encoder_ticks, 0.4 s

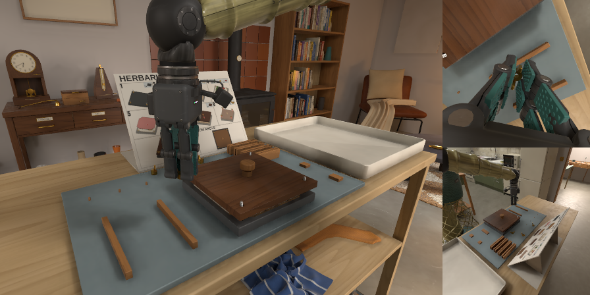R joints 110 34 62 99 104 72 -132, 773 -111 953, 1 0 -100, -19 98 0, 12. Torso joints 640. Base. Camera 539 235 1140, 39 -86 -34, -91 -42 1
3299,2431,2754,3169,3230,2862,541,12,640,0,0,2048

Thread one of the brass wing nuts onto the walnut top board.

3297,2492,2759,3300,3184,2863,204,0,640,0,0,2048
